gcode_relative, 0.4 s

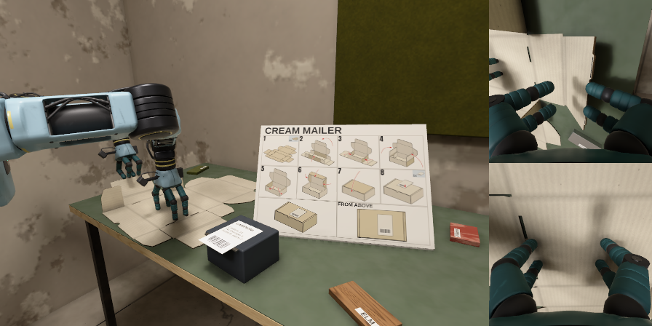R 476 -58 16, 1 1 -100, -1 100 1, 90, tips 19 -55 131, 19 51 131, -19 48 131, -19 -53 131. L 476 226 55, 1 -34 -94, -1 94 -34, 37, tips 19 26 110, 19 -28 112, -19 -28 112, -19 26 110. Base. Camera 90 -826 374, 66 71 -26, 73 -69 -4

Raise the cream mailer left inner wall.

T1 G91 G1 X0.0 Y-0.4 Z0.0 A0.0 B0.0 C0.0 S87.6
T2 G91 G1 X0.4 Y-29.6 Z15.9 A0.0 B0.0 C0.0 S38.4
T2 M100 (thumb) 0.0 1.0 1.2
T2 M100 (ring) 0.0 0.9 0.6
M100 (base) 0.0 -0.2 0.0
